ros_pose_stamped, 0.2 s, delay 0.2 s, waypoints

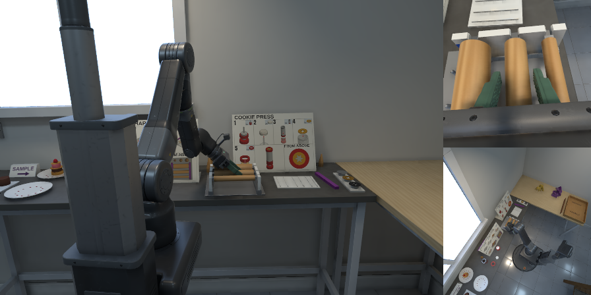R 511 -231 77, 9 -74 -67, -99 -12 0, 45. Base. Camera -648 -303 496, 96 12 -26, 12 -99 -2
pose: {position: {x: 0.5106, y: -0.2310, z: 0.0774}, orientation: {x: 0.685, y: -0.605, z: 0.304, w: 0.269}}
gripper: {position: 0.0451}
base: {forward: 0.0000, left: 0.0000, turn_left: 0.000}

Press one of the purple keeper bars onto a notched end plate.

pose: {position: {x: 0.5533, y: -0.3207, z: 0.1373}, orientation: {x: 0.758, y: -0.500, z: 0.340, w: 0.247}}
base: {forward: 0.0003, left: 0.0005, turn_left: 0.000}
